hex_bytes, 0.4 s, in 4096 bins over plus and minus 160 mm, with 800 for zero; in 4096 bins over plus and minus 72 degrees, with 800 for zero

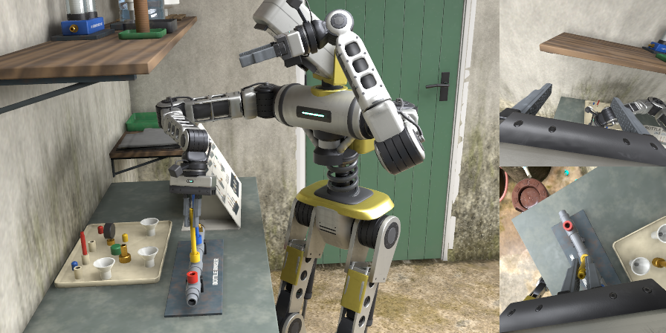R -167 569 1268, -7 95 -30, -97 0 23, 12. L -14 148 1177, -96 28 -3, -2 5 100, 110. Base. Camera 1529, -1 32 95, 100 3 0

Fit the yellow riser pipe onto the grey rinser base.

7F680182A803806800FEC800800800800800800000800800800
